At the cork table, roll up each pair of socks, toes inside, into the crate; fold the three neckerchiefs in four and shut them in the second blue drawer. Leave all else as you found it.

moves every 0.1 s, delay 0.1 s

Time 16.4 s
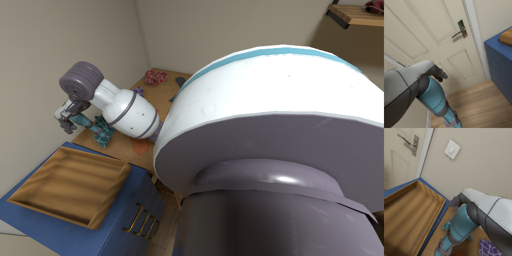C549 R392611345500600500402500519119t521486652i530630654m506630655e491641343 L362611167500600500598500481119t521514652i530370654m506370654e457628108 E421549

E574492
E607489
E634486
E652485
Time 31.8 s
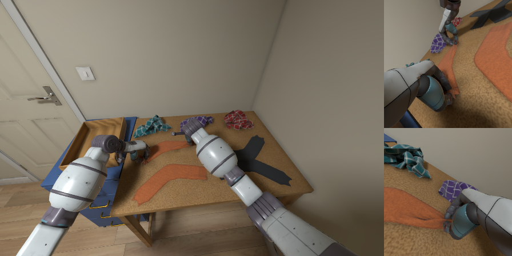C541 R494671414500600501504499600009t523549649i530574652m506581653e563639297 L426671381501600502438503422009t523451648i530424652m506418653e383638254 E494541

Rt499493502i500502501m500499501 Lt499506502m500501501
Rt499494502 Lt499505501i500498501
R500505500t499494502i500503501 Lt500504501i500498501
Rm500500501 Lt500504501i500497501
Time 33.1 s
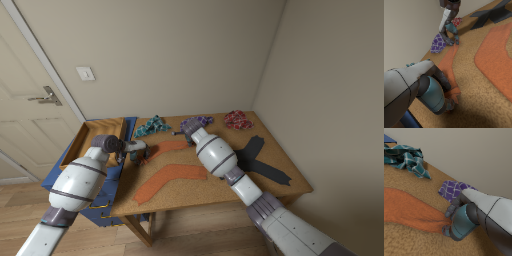C541 R494671414500600501504499600027t521535653i530583655m506583654e563639297 L426671382501600502438503422030t522467653i530417654m506416654e382638254 E494541

Rt501508499i500495499m500497499 Lt500491499i500505499m500502500
Rt501512498i500493498m500496499 L499504500t501484497i500509498m500504499
Rt501514497i500492498m500496499 Lt502480495i500512497m500506498
Rt502517495i500491497m500495498 Lt502481494i500513496m500508497
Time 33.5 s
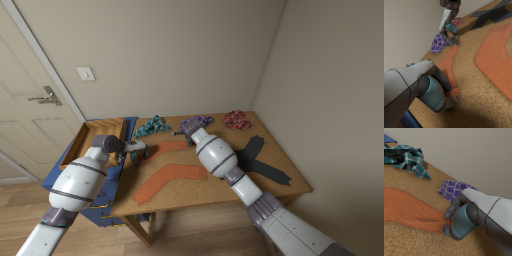C541 R494671414500600501504499600017t522541652i530577654m506579654e563639297 L426671382501600502438503422016t522457651i530423653m506418654e382638254 E494541

Rt501512496i500493498m500496499 L500504500t501489496i500509497m500506498
Rt500505498i500496499 Lt500496499i500505499
R501503499t500499501i500499501m500499501 Lt500499500i500503500m500501501
Rt500498502i500500501 L499504499t499501501i500502500m500499501
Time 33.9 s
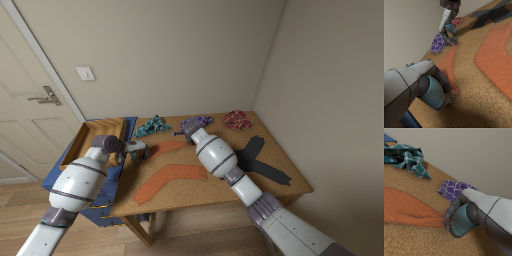C541 R494671414500600501504499600002t523552649i530572652m506575653e563639297 L426671382501600502438503422002t523449649i530428652m506425652e383638254 E494541

R500504500t499497502i500501501 Lt499503502i500501501
R500505500t499496502 Lt499505502i500500501m500499501
Ri500502501 Lt499505502i500499501
Rt499495502m500500501 Lt500504502i500498501
Ri500503501 Lt500503501m500500501
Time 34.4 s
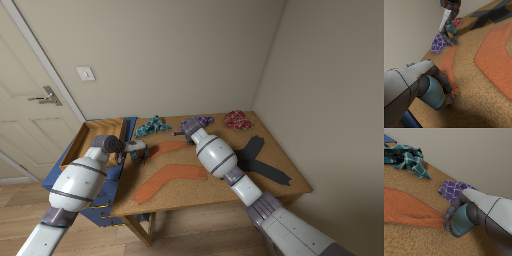C541 R494671414500600502504498600003t523550651i530572653m506575653e563639297 L426671382502600503438503422008t522454651i530428653m506424653e382638254 E494541

Rt499494502 Lt500503501i500498501
Rt499494502
Rt499495501i500503501m500501500 L500505500t500503501i500499501m500502501
Rt499500500i500501500m500499500 Lt500499500i500499500m500500501
R501505500t500504499i500498500m500498500 L500504500t501494498i500503499m500502499
R501504500t500508498i500495499m500496499 Lt501487496i500507498m500504498
Rt501516494i500489497m500494498 Lt502481493i500512496m500506497
Rt502518493i500487495m500493497 Lt502483494i500512496m500506498
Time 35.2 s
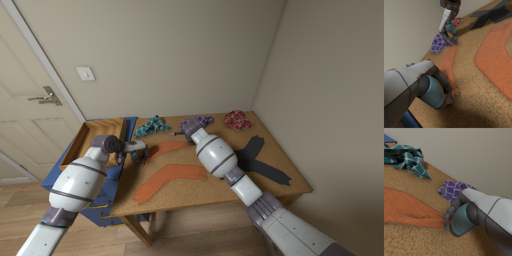C541 R494671414500600501504499600002t522551651i530573654m506574654e563639297 L426671382501600503438503422003t522450651i530429653m506426653e382638254 E494541

Rt502517493 Lt502483493i499513495
R500504499i499487495
Lt502483493i499514495m500503499
Rt501517493m501495498
R501505500
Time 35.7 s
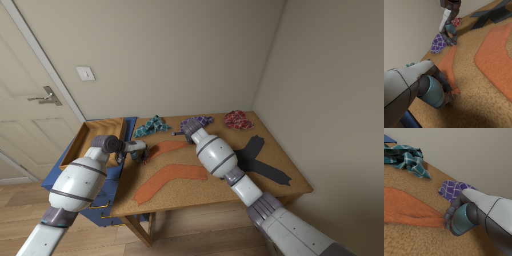C541 R494671414500600502504498600000t522553651i529572653m506571653e563639297 L426671382502600502438503422000t522448650i529429654m506431652e382638254 E494541

Rt502517493
Lt502482493i500515495m501503499
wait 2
L500505499m500504499
Lt502482493i499515494
hold
Lt502481493i499516494
R501503500 L499503500m500504498
R501498499 L499498500
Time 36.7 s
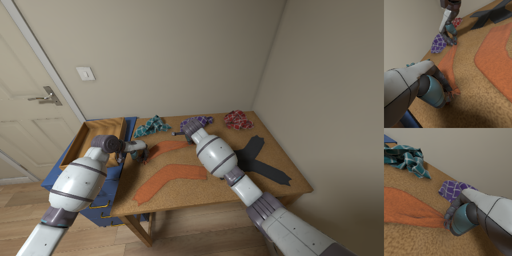C541 R494671414500600502504498600000t522553651i529572653m506570653e563639297 L426671382502600503438503422000t521448651i529429654m506431653e382638254 E494541

R501491499 L500492500499501501500t503481492i500517494m500505498
R501482499499501500500 L500483500499501501500
R500476498 L500477498499501501500
R500476496499501500500 L500477497498501501500t502480492
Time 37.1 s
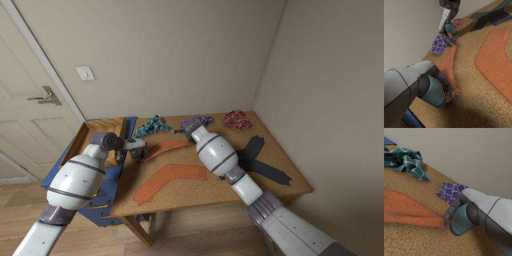C541 R494666413500600501505499600000t522553651i529572653m506570653e563639297 L426666381501600502437502422000t522448651i530429655m506432652e381637255 E494541

R500478496499501499500 L500479497i499517493
R501478496 L500479497499501500500
R501478495499501500500 L501479496499501500500i499518493
R501477492 L501476495m501505498
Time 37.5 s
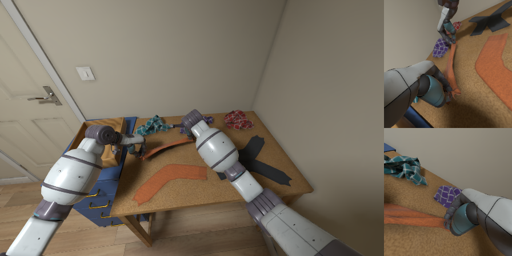C541 R495657411500600500506500600000t522553651i529572653m506570653e563637299 L426657380500600500436500423000t522448652i529429655m506432652e379634257 E494541

R501475490 L501476493
R502476488e506497503 L502476490
R503478486 L502479489
R503483485 L502482488
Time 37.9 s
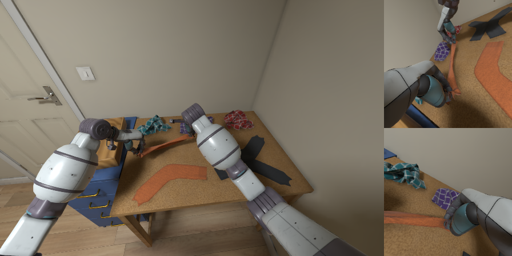C541 R495646407500600500506500600000t522553651i529572653m506570653e564636300 L427647376500600500436500423000t521448652i529429655m506432653e377632258 E494541

R502487484 L502486487
R502492483 L503492486
R503495481 L503496485
R503498480 L504498482
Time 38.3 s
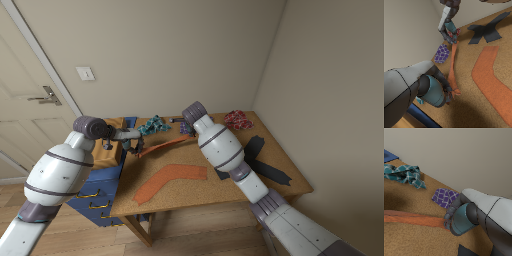C541 R496641400500600500506500600000t522553651i529572653m506570653e566637299 L428641371500600500436500423000t521448652i529429655m506432653e374631256 E494541

R504498478 L504497481e498504487
R504499475 L505499479
R504500475 L505500479
R503500480 L504500482
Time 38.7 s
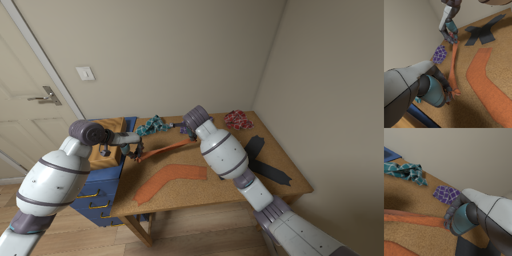C541 R498640391500600500506500600000t522553651i529572653m506570653e569640294 L429641363500600500436500423000t521448652i529429655m506432653e373633251 E494541

R501500486 L502500488
R501501494 L501501494
L500501499
hold
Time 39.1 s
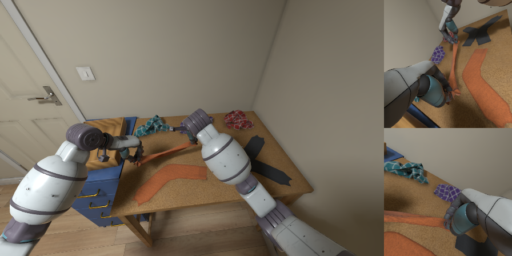C541 R498640386500600500506500600000t522553651i529572653m506570653e571642291 L430640359500600500436500423000t521448652i529429655m506432653e372633246 E494541

hold
hold
R500501499 L500501500
R500506499 L501506500
R500512499 L502512500
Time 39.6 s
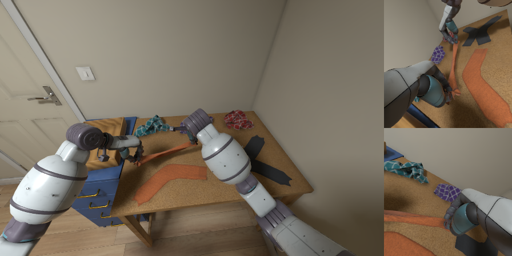C541 R499640386500600500506500600000t522553651i529572653m506570653e571642291 L430640359500600500436500423000t521448652i529429655m506432653e372633247 E494541

R500518498e506503493 L503518499
R501519497e507504491 L504520499
R502520495500499500500 L505521499
R501521494 L505520499
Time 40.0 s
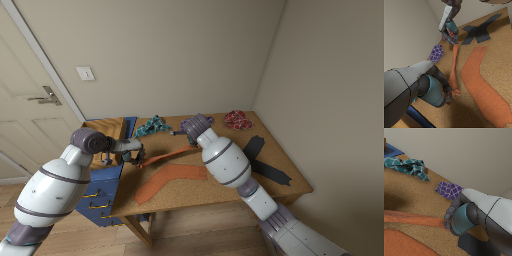C541 R499646386500600500506500600000t522553651i529572653m506570653e572643288 L431647359500600500436499423000t521448652i529429655m506432653e373635244 E494541

R501519493 L505517498
R502516492 L505516497
R504515490 L506516494
R506514488 L507515490
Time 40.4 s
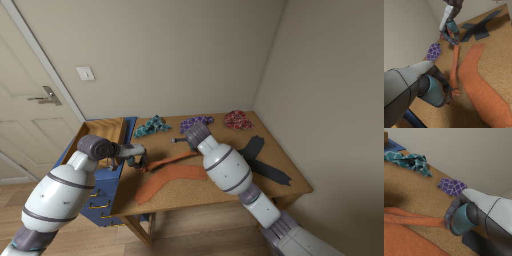C541 R499654383500600499505501600000t522553651i529572653m506570653e574646283 L433654358500600500436500423000t521448652i529429655m506432653e375637241 E494541

R507513486 L508513486
R509513484 L508512483e504507482
R509512483 L508511481
R509511482 L508511481
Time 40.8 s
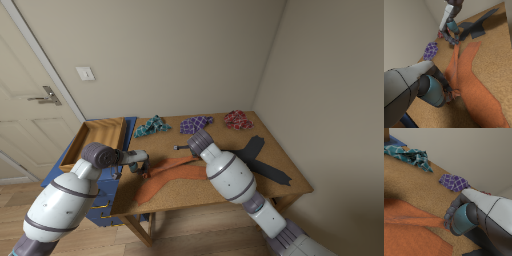C541 R502660377500600500505500600000t522553651i529572653m506570653e578648277 L436660353500600500436500423000t521448652i529429655m506432652e376639236 E494541

R508510483 L508510482
R508510484 L508510483
R508510484e513502485 L509510483
R508509483e514501485 L509509483
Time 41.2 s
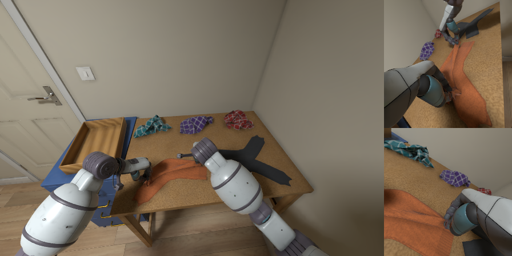C541 R505664370500600500505500600000t522553651i529572653m506570653e583650269 L439664346500600500436500423000t521448652i529429655m506432652e377641229 E494541

R508509483 L509509483
R508508483 L509508484
R506506486 L507506486
R504504490 L505504490
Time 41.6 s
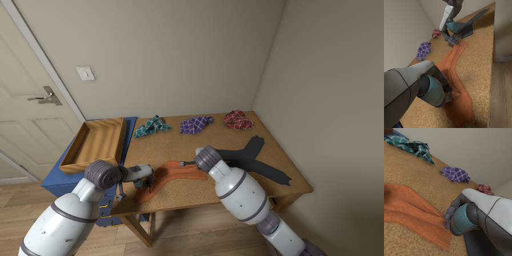C541 R509668364500600500505500600000t522553651i529572653m506570653e588651263 L443668339500600500436500423000t521448652i529429655m506432652e377642222 E494541

hold
R501501499
hold
L500500500
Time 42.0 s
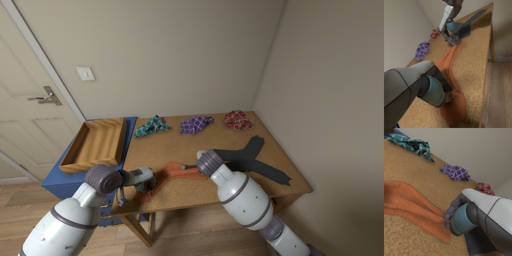C541 R510669361500600500505500600000t522553651i529572653m506570653e589651260 L444669336500600500436500423000t521448652i529429655m506432652e377642220 E494541

hold
R500500499 L500500499
R501502497 L498501497500501499500
R502503495t502516494 L497502496
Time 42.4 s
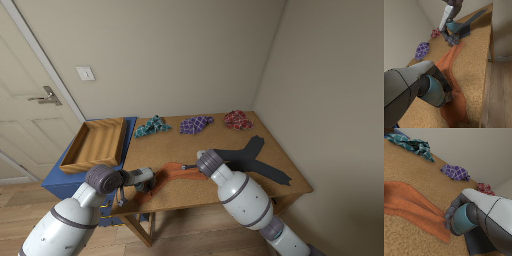C541 R510669361500600499505501600000t522553651i529572653m506570653e589651260 L444669336500600500436500423000t521448652i529429655m506432652e377642220 E494541

R501502496501500500500t501514495i500488496m500497499 L496502495t502486494i500514495m500503499
R500500498t501511496i500491497 L497501495t501498499i501506498m500499501
R500501499t500506498i500493498m500499500 L497501495t500508502i501499500m500495502
Rt500504499i500494499 L497500496i500499500m500496502
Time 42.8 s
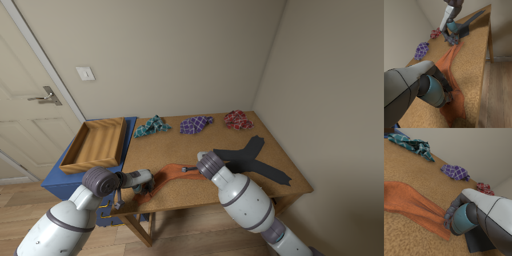C541 R510669360500600500505500600000t522553651i529572654m506571653e590651259 L443669334500600500435500424000t522449652i530429655m506432653e376641218 E494541

Rt500501499i500496499m500500501 L497500497t500511501i500495500m500493501
Rt499494501i500499500m500501501 L497500498t500504500i500498500m500498500
Rt499487502i500505501m500506501 L498501497t500505500i500496500m500496500
R500500499t499491502i501502501m500502500 L498500497t500501500i500499500m500499500
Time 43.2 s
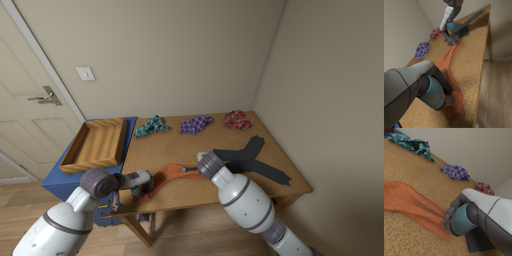C541 R510669359500600500505500600001t522550652i529571654m506572654e590651258 L442669333501600500435500424012t521458653i530426655m506426654e375640216 E494541

Rt500491501i501505500m500505500 L498500497t500504500i500496500m500496500
Rt500497500i500501500m500501500 L498500498t500501500i500499500m500499500
Rt500495500i500504500m500504500 L498500498t500504500i500496500m500496500
Rt500498500i500501500m500501500 L498500498t500501500i500499500m500499500
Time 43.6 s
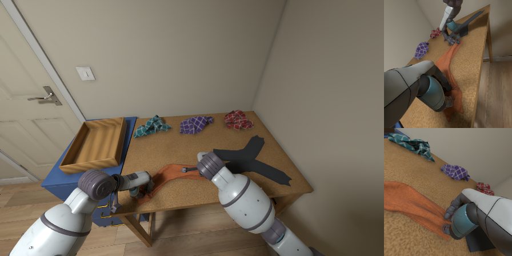C541 R510669359500600500505500600015t521540653i530576654m506576654e590651258 L441669332501600500435500424017t521461653i530423655m506423654e374640215 E494541

Rt500496500i500504500m500504500 L498500498t500505500i500496500m500495500
Rt500499500i500502500m500501500 L499500498t500501500i500499500m500499500
Rt500495500i500505500m500505500 L499500499t500505500i500496500m500496500
Rt500498500i500502500m500502500 L499500499t500501500i500499500m500499500e502502497
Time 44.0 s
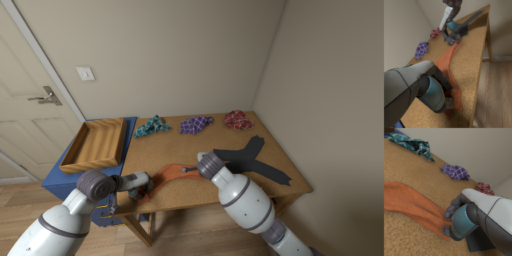C541 R510669359500600500505500600022t521537653i530579655m506579654e590651258 L440669331501600500435500424024t521464653i530420655m506420654e374639214 E494541

Rt500495500i500504500m500505500 L499500499t500505500i500496500m500496500
Rt500493500i500506500m500506500 Lt500507500i500493500m500493500
Ri500507500m500507500 Lt500509500i500491500m500492500
Lm500494500
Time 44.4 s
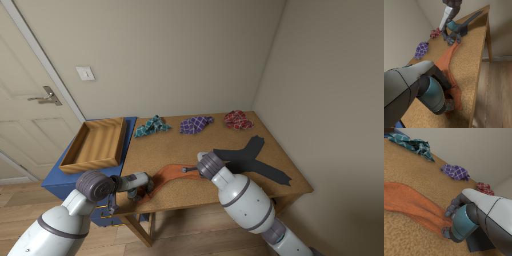C541 R510669359500600500505500600034t521531653i530585654m506585654e590651258 L440669331501600500435500424035t521470653i530414655m506414654e374640213 E494541

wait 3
Rt501498500i500501500m500501500 Li500499500m500499500
Rt501497500i500502500m500502500 Lt500503500i500498500m500497500
L500500499
Rt500498500
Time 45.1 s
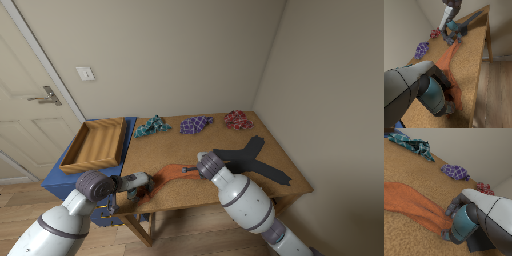C541 R510669359500600500505500600042t521527653i530589655m506590654e590651258 L440669331500600500435500424046t521475653i530409655m506409655e374640213 E494541

Rt500498500i500502500m500502500 Li500499500
Lt501501500i500498500m500499500
Rm500501500
Lm500499500
Lt500501500
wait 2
R502495501t500499500i500501500m500501500 L499496500t500501500i500499500m500499500
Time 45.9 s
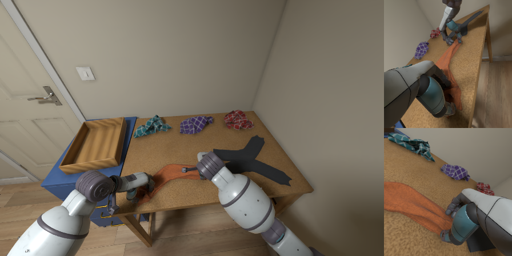C541 R510669359500600500505500600047t521524653i530592655m506592654e590651258 L440669330500600500435500424052t522478653i530406655m506406655e374640213 E494541

R504489502t500498500i500502500m500502500 L499491500t500502500m500498500
R506482503500501500500 L499486500t500503500i500498500m500497500
R506480503t500498500 L500484499501499500500t500501500m500499500
R506477504t500497500i500502500m500502500 L500482499t500503500i500497500m500497500
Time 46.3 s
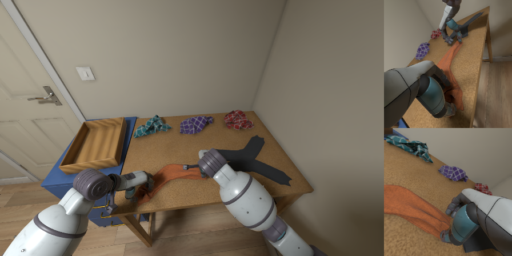C541 R512665360500600500506500600050t521523653i530594655m506594654e591651260 L440665330500600500435500424056t521480653i530404655m506404655e373639214 E494541

R507478504t500498500 L500483499t500501500i500499500m500499500
R506483503t500498500i500502500m500502500 L499486500t500503500i500497500m500497500
R504488502e503496509 L499490499
L500495499
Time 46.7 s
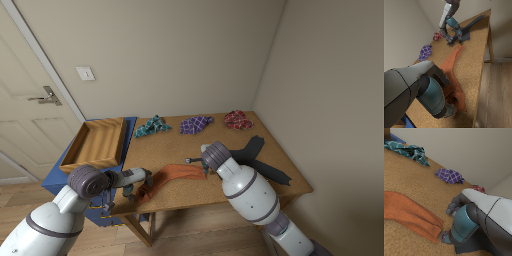C541 R514657361500600500506500600054t521521653i530595655m506596654e591650263 L439659330500600501436501423060t521482653i530402655m506402655e371638215 E494541

R501497501
hold
hold
R507494502500496500500 L500501501i500501500m500501500
R515487504500492500500 L500502501501500500500t500499500
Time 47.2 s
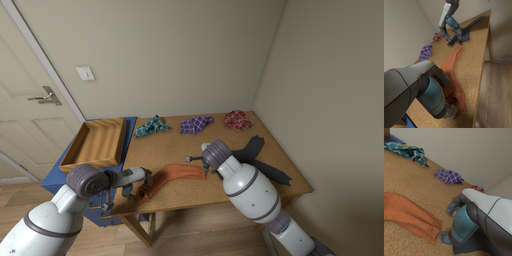C541 R515655361500600500506500600055t521520653i530596655m506596654e592649265 L439658330500600501436501423062t521483653i530401655m506401655e371638215 E494541

R524479507500489500500 L501503501501500499500
R529476507500486500500 L501504500502500498500t500498500i500502500m500502500
R531474509500485500500 L501505501t500497500
R531476509499485500500 L500506501502499499500t500499500
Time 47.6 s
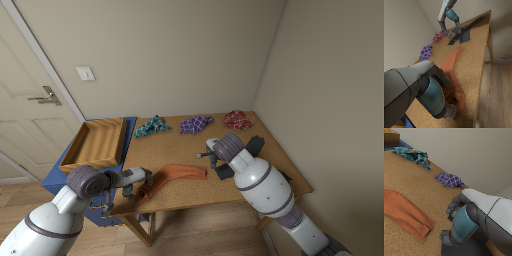C541 R523648363501600500492500600055t521520653i530596655m506596654e602644266 L440659330502600502436503423060t521482653i530402655m506402655e371638214 E494541

R530477510499485500500 L500506501502499499500t500498500i500502500
R531479511500485501500 L500507500502500498500t500494500i499504500m500502500
R531481511500485501500 L501507499502500498500t500500501i500501500m500501500
R531482510500485501500 L501507500t500497500i500503500m500502500
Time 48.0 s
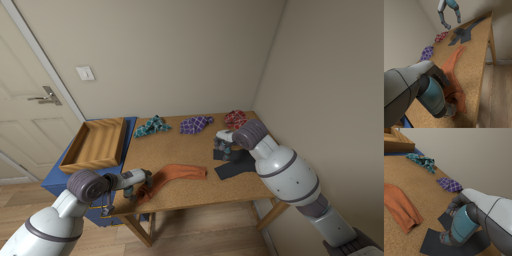C541 R535639367501600500470500596055t521520653i530596655m506596654e616634269 L440662331504600505436506423055t521480653i530404655m506403655e372638211 E494541

R530483511500485500500 L500508500t500502500i500499500m500501500
R530485512500485500500 L500509500
R530487513499485500500 L500510500t500501500i500499500e505503495
R529488512499485501500 L500510500
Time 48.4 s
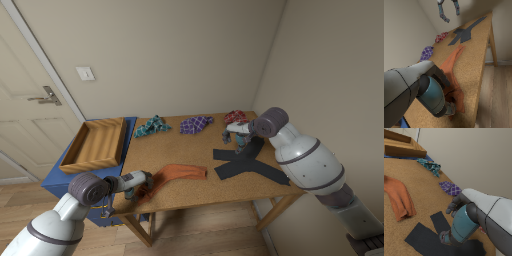C541 R548632372501600501451500587055t521520653i530596655m506596654e627624269 L440665331505600506437508423053t521479653i530405655m506405655e373639209 E494541

R524490510500488501500 L500508500
R517494507500492500500 L500506500
R508497504500496500500 L500503500
hold
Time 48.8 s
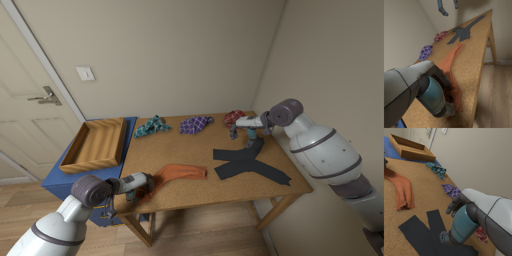C541 R557628376500600500436500577055t521520653i530596655m506596654e633618270 L440668331505600506437507423054t521479653i530405655m506405655e374640208 E494541

hold
hold
hold
L500501500
L500502500
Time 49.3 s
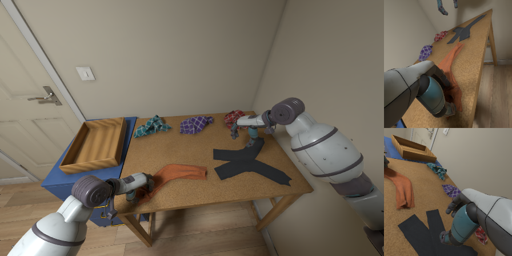C541 R558628376500600500435500576055t521520653i530596655m506596654e633617271 L440669331505600506437508423054t521479653i530405655m506405655e375640208 E494541

L500503500
L500503500
L500503500
L500502500
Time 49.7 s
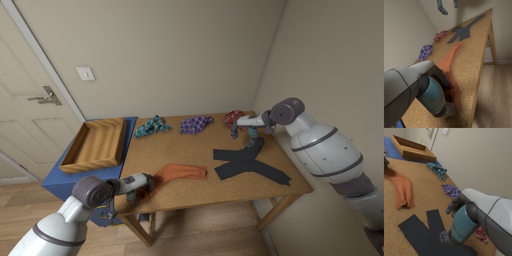C541 R558628376500600500435500576055t521520653i530596655m506596654e633617271 L440670331505600506437508423054t521479653i530405655m506405655e375640208 E494541

L500502500
L500503500
L500504500
hold
hold
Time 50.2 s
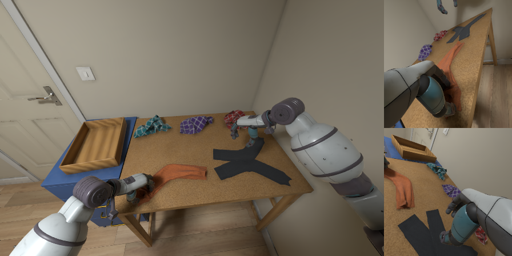C541 R558628376500600500435500576055t521520653i530596655m506596654e633617271 L440670331505600506437507423053t521479653i530405655m506405655e375640208 E494541

L500503501
hold
L500503501499500501500
L500502501498500502500t500498500i500502500m500502500
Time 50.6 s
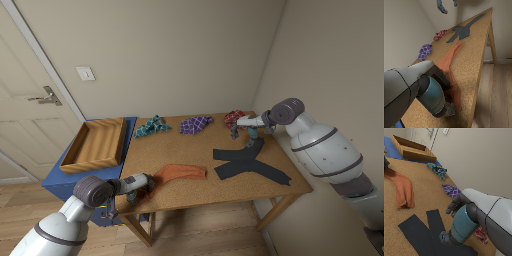C541 R558628376500600500435500576055t521520653i530596655m506596654e633617271 L440670331504600505437507423054t521479653i530405655m506405655e375640208 E494541

L501502502t500498500m500501500
Lt500492499i500505499m500503499
R500500500 L502501502t500497500i500503500m500503500
L502501502t500496500i500505500m500505500
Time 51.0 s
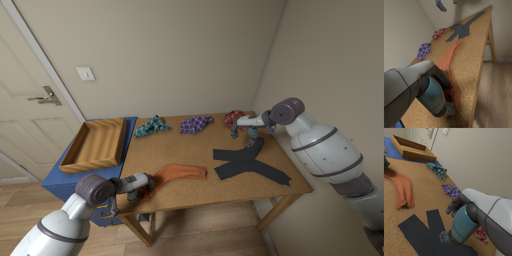C541 R558628376500600500435500576055t521520653i530596655m506596654e633617271 L440670331502600503437504423050t522477653i530407655m506407654e375641210 E494541

L502501502t500497500i500504500
L502501502t500495500i500505500m500505500
L502501502t500496500i500505500m500505500
L502502502t500495500i500506500m500506500
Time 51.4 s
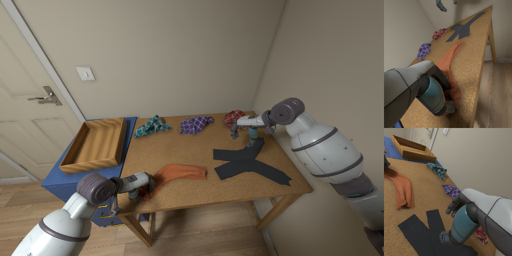C541 R558628376500600500435500576055t521520653i530596655m506596654e633617271 L441670332503600504437504423041t522472653i530411655m506411654e376641211 E494541

L502502502t500493500i500505500
L502502502t500495500i500507500m500506500
L501502502t500493500
L501502502i500507500m500506500
